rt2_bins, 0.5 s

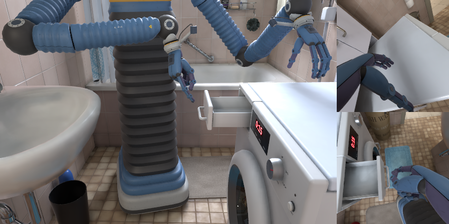R 497 151 857, -5 71 -70, 56 -56 -61, 0, tips 35 90 107, 30 119 142, 5 31 68, -9 29 61. L 603 508 911, 0 0 -100, -100 0 0, 116, tips 15 27 139, 23 -111 142, 6 -111 142, -11 -111 137. Camera 1362 -134 1135, -90 18 -40, 20 98 -2

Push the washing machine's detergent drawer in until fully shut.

0 148 182 125 185 125 145 255 128 128 128 128 128 128 128 128 128 128 128 128 128 128 128 128 128 128 0 128 128 128 128 128 128 128 128 128 128 128 128
